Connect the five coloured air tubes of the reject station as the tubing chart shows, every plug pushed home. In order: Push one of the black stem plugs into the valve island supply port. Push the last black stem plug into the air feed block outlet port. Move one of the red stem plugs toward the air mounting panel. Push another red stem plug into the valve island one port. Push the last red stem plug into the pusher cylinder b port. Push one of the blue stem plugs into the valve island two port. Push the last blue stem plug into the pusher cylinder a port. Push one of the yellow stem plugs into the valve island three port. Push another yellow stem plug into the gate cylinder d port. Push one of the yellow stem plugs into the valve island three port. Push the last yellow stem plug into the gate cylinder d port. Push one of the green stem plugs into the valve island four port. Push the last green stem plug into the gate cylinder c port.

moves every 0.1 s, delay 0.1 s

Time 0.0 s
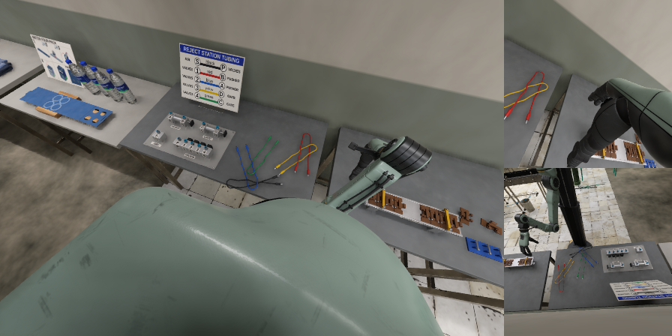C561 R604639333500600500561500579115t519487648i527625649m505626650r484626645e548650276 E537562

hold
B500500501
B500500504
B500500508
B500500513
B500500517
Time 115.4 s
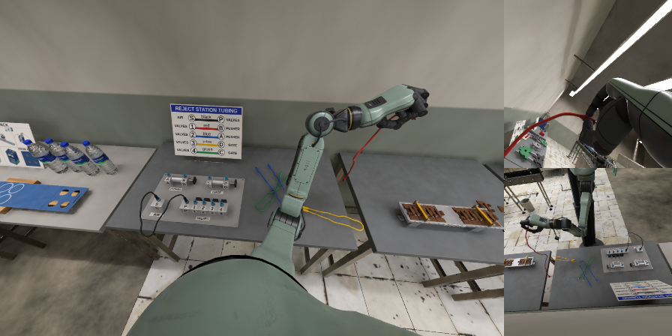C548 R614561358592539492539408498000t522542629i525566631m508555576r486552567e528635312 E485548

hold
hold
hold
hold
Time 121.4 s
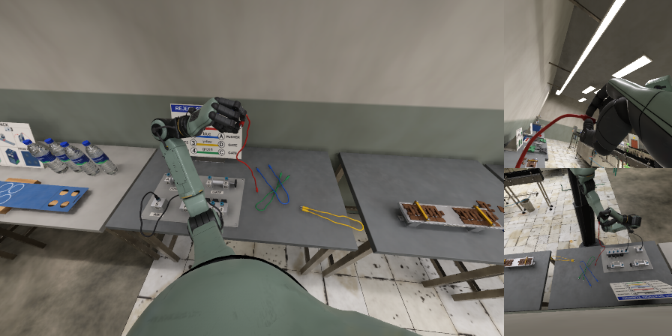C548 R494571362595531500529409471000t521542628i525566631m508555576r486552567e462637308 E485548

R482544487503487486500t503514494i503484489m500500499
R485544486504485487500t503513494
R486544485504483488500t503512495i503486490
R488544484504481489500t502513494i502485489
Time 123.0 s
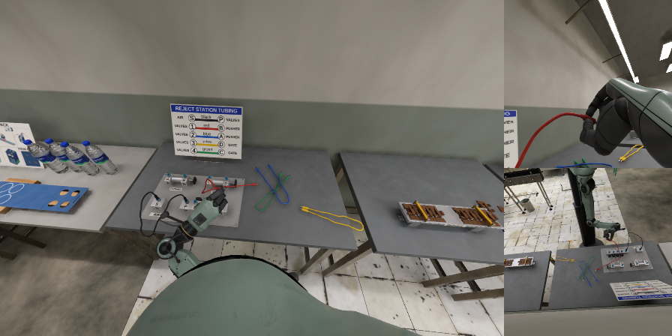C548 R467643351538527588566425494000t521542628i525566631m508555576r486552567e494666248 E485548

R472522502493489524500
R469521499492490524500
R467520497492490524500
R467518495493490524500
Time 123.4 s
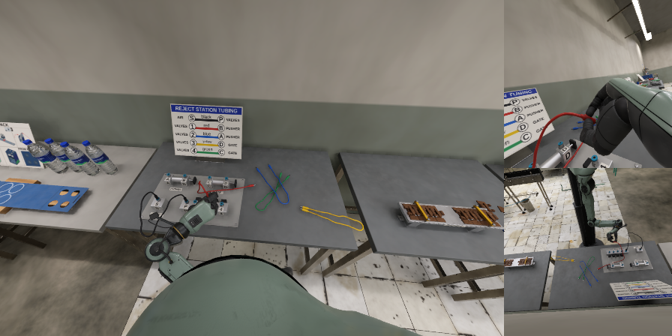C548 R454654353510545589588455513000t521543628i525566631m508555576r486552567e492666249 E485548

R470515493494491523500
R481509495496495515500
R494503498
R499500500t503521489i505478483
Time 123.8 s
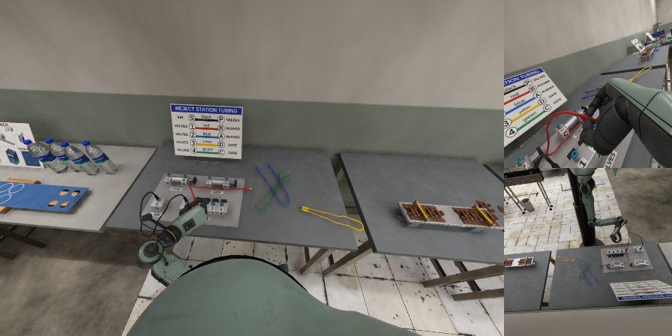C548 R440661350485551584595486526000t521543628i525566631m508555576r486552567e491666249 E485548

R500499501500499500500t503517492i504481486m500500499
Rt502513494i503485489m500500498r500501498
Rt502509497i503488492r500500499
Rm501500500
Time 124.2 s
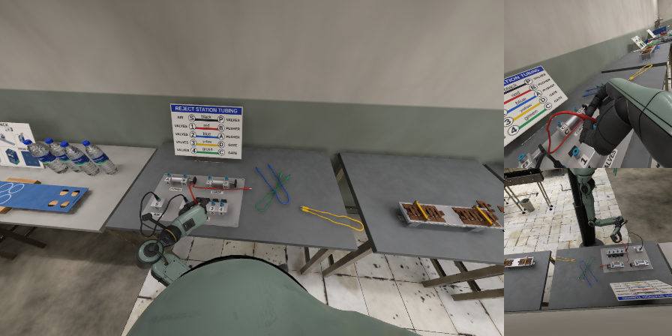C548 R440661350483551584595487527000t521542629i526566631m508555575r486553566e491666249 E485548

Rt502510496m500500501r500499501
R497504499500499503500
R485515499498497511500
R478524499497496515500t504511495
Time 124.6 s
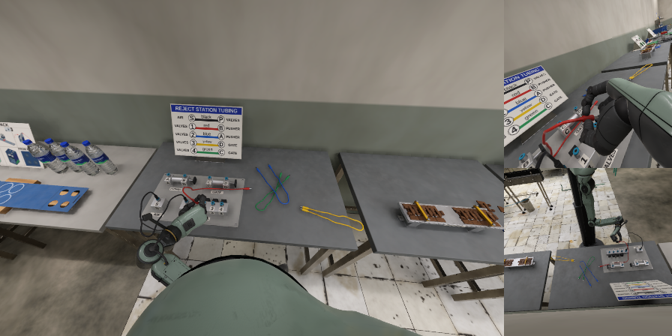C548 R439661350482551584595488528000t520542629i534563630m508555575r486552567e491666249 E485548

R483526502498497511500t505513494i494490493
R492522504t505515492i494488491m500499501
R498512503499499501500t506518491i496485489
Rt506519490i500482487
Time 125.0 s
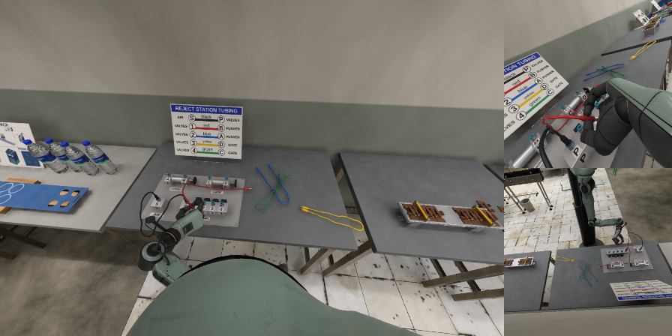C548 R432672351471550582595504531000t520542629i529565631m508554575r486552567e491666249 E485548

Rt505514493i501485490m500501499r500501500
Rt504510495i502489492
Ri502489493
R501503500499501500500
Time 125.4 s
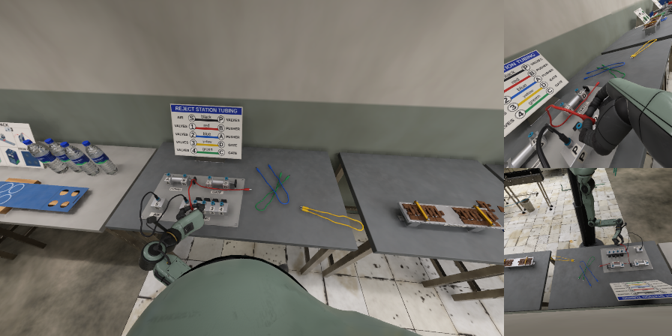C548 R432673351470550581595504532000t523542629i525566631m508555575r486552567e491666249 E485548

R503509499496503499500t502511496m500499501r500499500
R505514498493506499500
R506516497491507499500
R505518497489508498500t502514493i503487491
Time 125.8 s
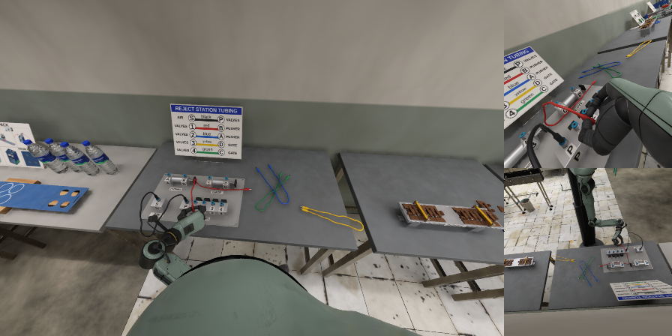C548 R433676350475555580596505527000t523541629i525566631m508554575r486552567e490666250 E485548

R505519498488510498500
R504517499487510498500
R503514499486510497500t502516493i503485490
R502512502486510498500t502518491i504483488
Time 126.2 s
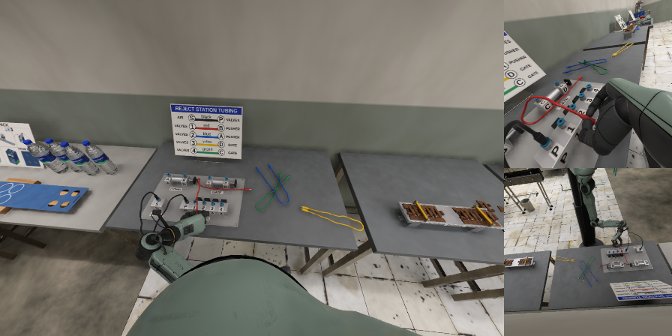C548 R436685349487569571599506512000t523542629i525566631m508554576r486552567e483665255 E485548

R501510505488509498500t503520490i504481486
R501507506491506499500t503522488i504479484
R501504505495503500500t504523487i505478483
R501502504t503521489i504480485
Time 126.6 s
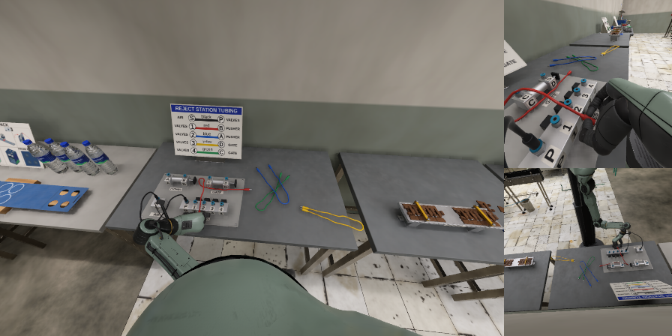C548 R437690350497580560600505498000t522542628i525566631m508554576r486552567e475662262 E485548

R501502504t504523488i505478483
hold
hold
hold
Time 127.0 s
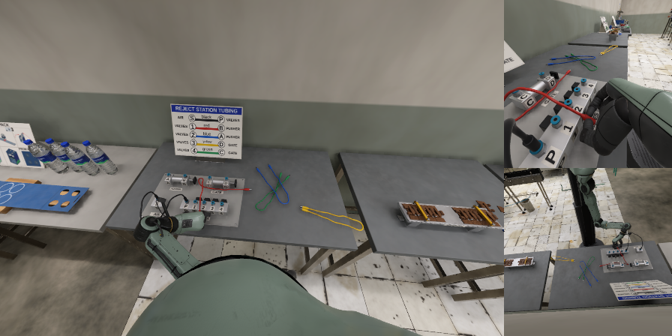C548 R437690351498581559600505497000t521542628i525566631m508554576r486552567e474662263 E485548

hold
hold
hold
R500504503
R500506504
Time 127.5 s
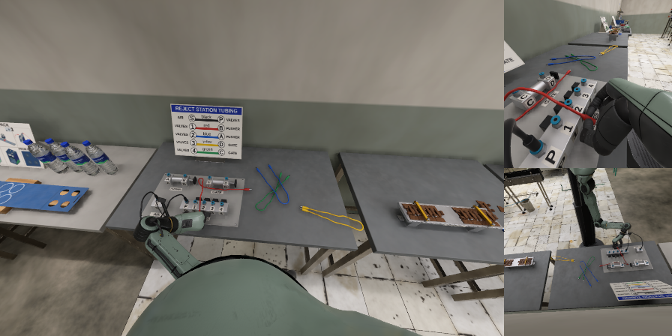C548 R437690351498581559600505498000t521542628i525566631m508554576r486552567e474662263 E485548

R501507505
R501507505
hold
hold
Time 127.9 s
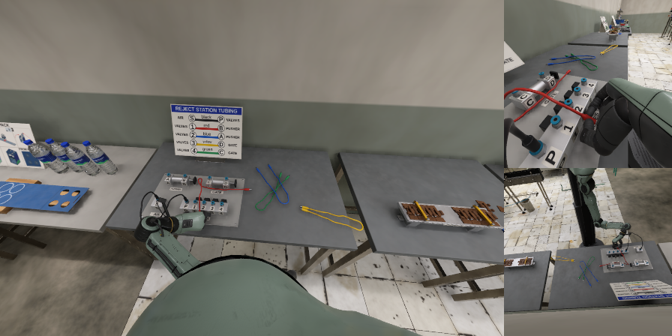C547 R437691351498581559600505497000t521543627i525566630m508554576r486552567e474662264 E485548

hold
hold
R498496501500499500500
R496487498501497500500
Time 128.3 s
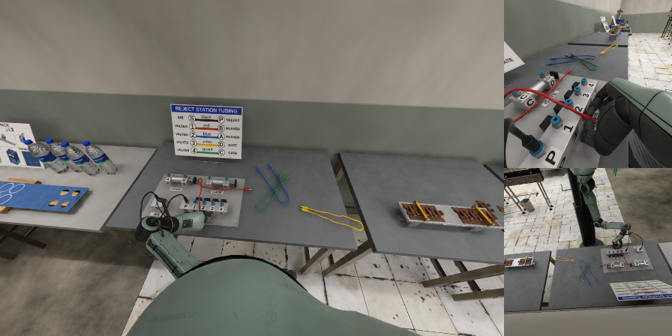C547 R437691351498580559600505497000t521543627i525566630m508554576r486552567e474662264 E485548

R496482495505495501500
R499481492509494501500t504519491i504480485m500501499
R498482493512492501500t504518492i504481486
R496483497513491502500t503515493i503483488
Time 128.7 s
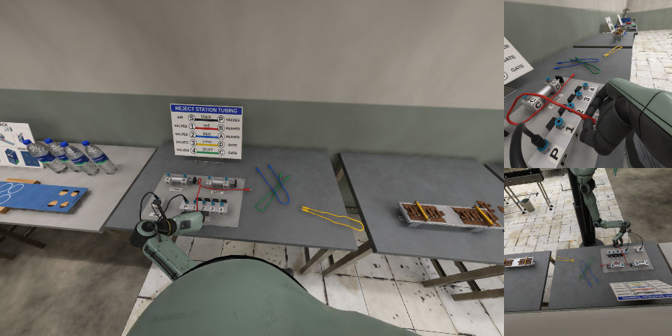C548 R436684349493576565600506505000t522542628i525566631m508554575r486552567e477663259 E485548

R495484500513491502500t504518492i504481486
R495485502513491502500t504520490i504479484m500499501
R496487503514491502500t504522488i504477482
R498490503514491502500
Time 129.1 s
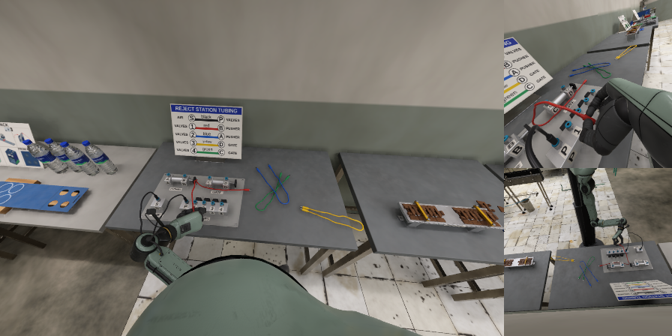C548 R433676349481562576598506520000t522542628i525566631m508555575r486552567e485665253 E485548

R499494503512491502500
R499497504509493502500
R499499503505496502500
Rt503521490i504479484
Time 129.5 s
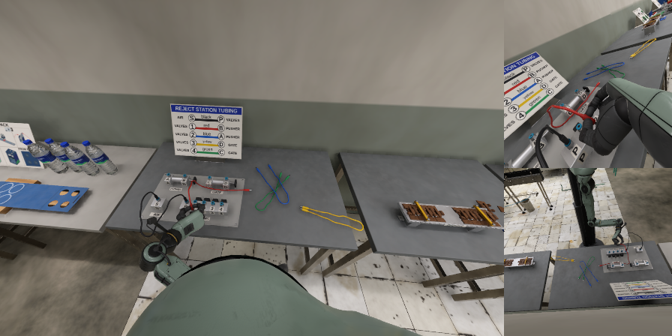C548 R432672351469547583594505532000t522542628i525566631m508554576r486552567e492666248 E485548

R500500500501500500500t502517492i503482487m500501499r500501499
Rt502512495i503485490m500501498
Rt501509497i502488492
hold
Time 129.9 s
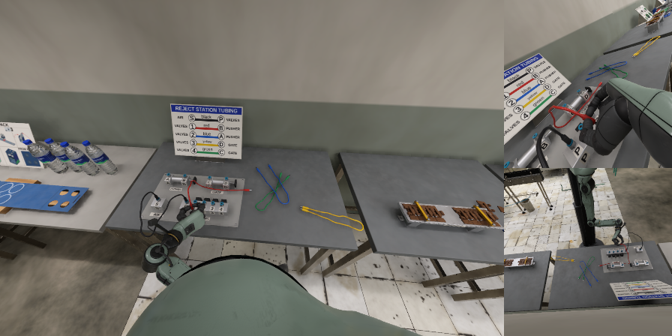C548 R432672351468545583594504534000t522542628i525566631m508555575r486552566e493666248 E485548

Rm500500501r500500501
hold
R499501507501500500500
R497502517502501501500
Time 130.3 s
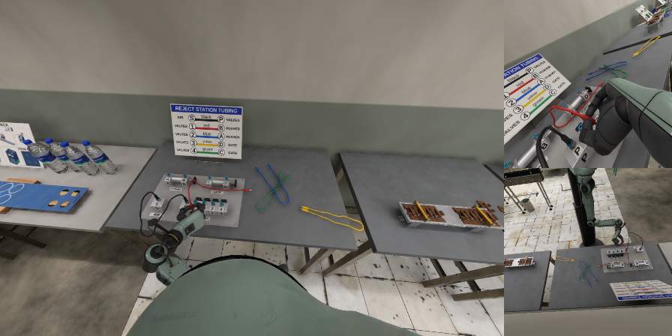C548 R432672351468546583594504534000t522542629i525566631m508555574r486553566e493666248 E485548

R496503522503502501500
R496504523504502501500t501512495i503487491m500499501
R496504522504502501500t502515493i504484489
R496505521505502502500t502517491i504482487r500499501
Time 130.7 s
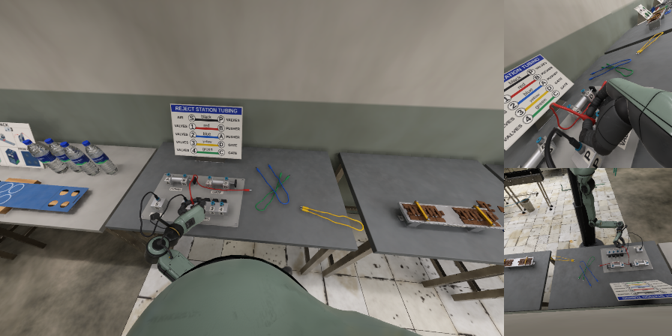C548 R430673360470541586595504532000t522542629i525566631m508555575r486553567e489666251 E485548

R497507517505502502500t503519490i505480485
R498508510505502502500t503521489i505478484
R498505504504502501500t503519490i505480485r500500499
Rt502515493i504483488m500501498r500501498
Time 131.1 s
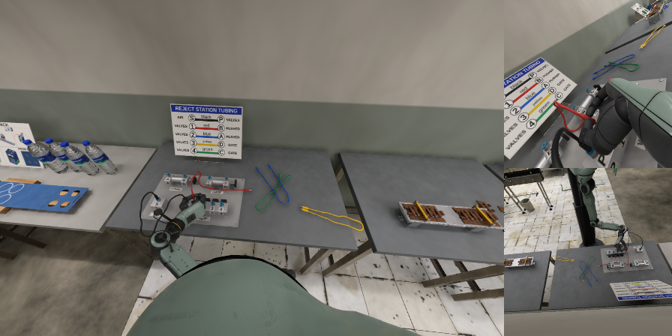C548 R429676368471534590596505529000t522542629i525566631m508554576r486552568e485665255 E485548

R500500500t501510496i503487491
Ri503488492
Rm500500501r500500501
hold
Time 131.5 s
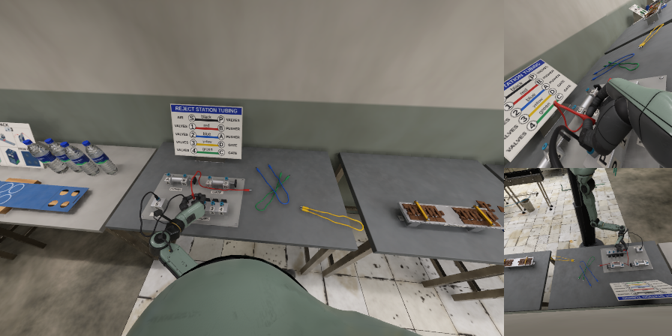C548 R429676368472533590596504528000t522542629i526566631m508555574r486552566e484665255 E485548

hold
hold
hold
R500497500
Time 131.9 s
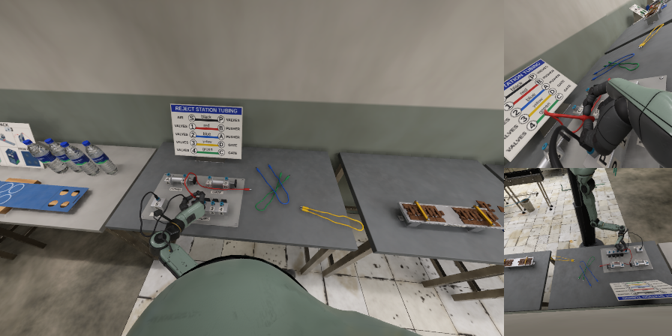C548 R429676368472533590596504528000t521542629i532564630m508555575r486552567e484665255 E485548

R501491500
R502480498t504510495
R504469497499500498500
R507456501497501492500
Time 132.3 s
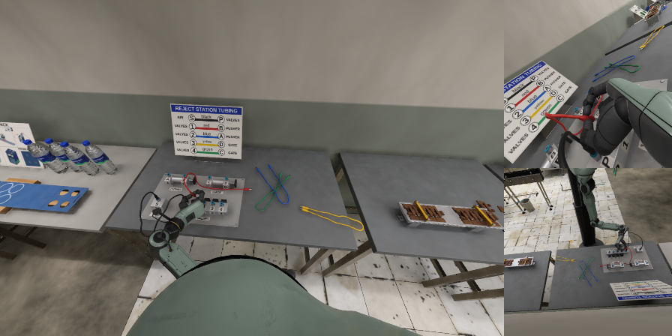C548 R429672368472533590596504528000t521542629i532564630m508555575r486552567e484665255 E485548

R510447508494501488500t505512494i496488492r500499500
R513445511492501486500t505515493i496486490
R516447511491501485500t506517491i499484488
R519449510491500485500t504519490i504482487
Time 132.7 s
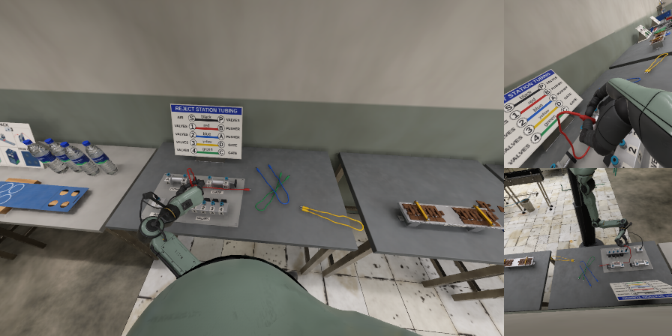C548 R434650370479545587596491528000t523542629i525566631m508555575r486552567e479664260 E485548

R522451507490498485500t504521488i505480485
R524454504490498485500t504524487i505478483
R525457502489497485500
R526460500489496486500t504523487
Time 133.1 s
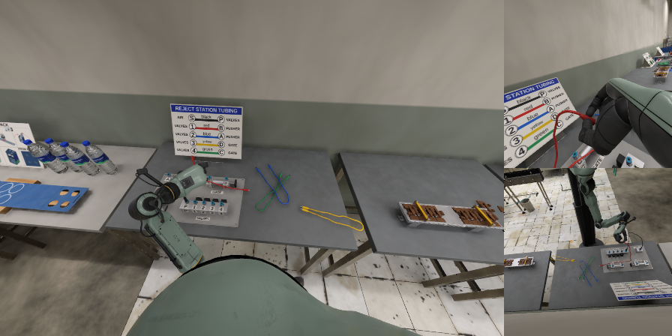C548 R444629373489562578591474533000t523542629i525566631m508555575r486552567e471660270 E485548

R527463498489495486500
R529467497488493486500
R532471497487491487500
R534475499488488486500
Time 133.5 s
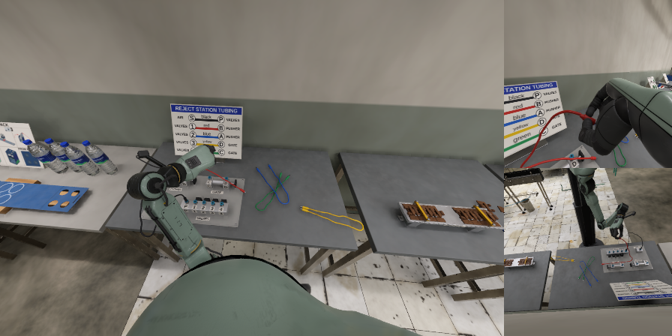C548 R457613371498576565581463546000t523542629i525566631m508555575r486552567e466655282 E485548

R536479502489486485500
R539483505489484485500
R541487508490481485500
R540494510492481486500
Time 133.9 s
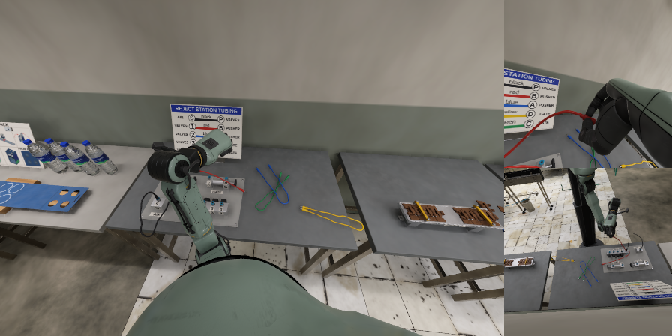C548 R473604371504587550559458569000t523542629i525566631m508555575r486552567e470649295 E485548

R538501511494482489500
R536507511495483492500
R534512510495483495500
R533516509495483497500
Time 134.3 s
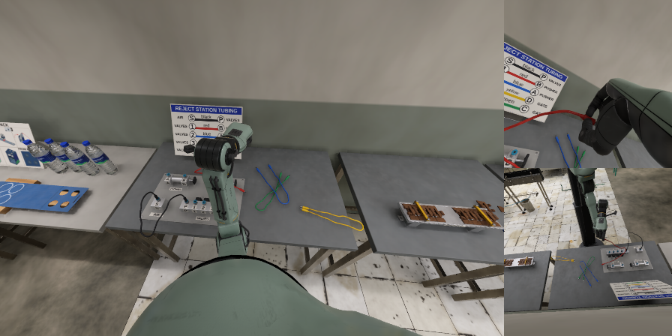C548 R490604376507591541529459586000t523542629i525566631m508555575r486552567e486648303 E485548

R532521508495482498500
R530525508494481497500
R529530509493479496500
R527536512493476496500
